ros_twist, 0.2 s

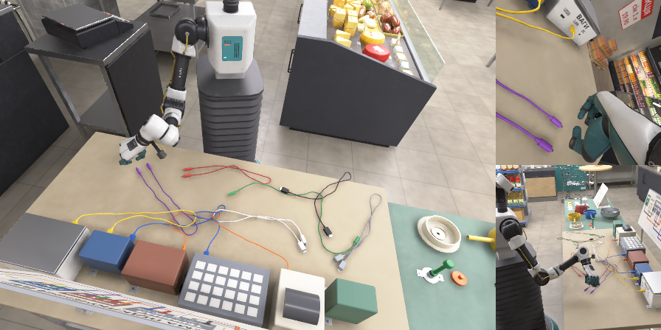R 406 -441 58, -34 -16 -93, 42 -91 0, 6, tips 17 32 106, 18 62 108, 6 43 74, -10 40 66, -22 39 60. Base. Camera 1194 -143 910, -64 15 -75, 15 99 7

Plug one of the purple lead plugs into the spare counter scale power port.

twist: {linear: {x: 0.013, y: 0.013, z: -0.015}, angular: {x: 0.12, y: -0.26, z: 0.04}}
gripper: {position: 0.006}
thumb: {thumb_x: 0.000, thumb_y: 0.000, thumb_z: 0.000}
index: {index_x: 0.000, index_y: 0.000, index_z: 0.000}
middle: {middle_x: 0.000, middle_y: 0.000, middle_z: 0.000}
ring: {ring_x: 0.000, ring_y: 0.000, ring_z: 0.000}
little: {little_x: 0.000, little_y: 0.000, little_z: 0.000}
cmd_vel: {linear: {x: 0.000, y: 0.002}, angular: {z: 0.00}}
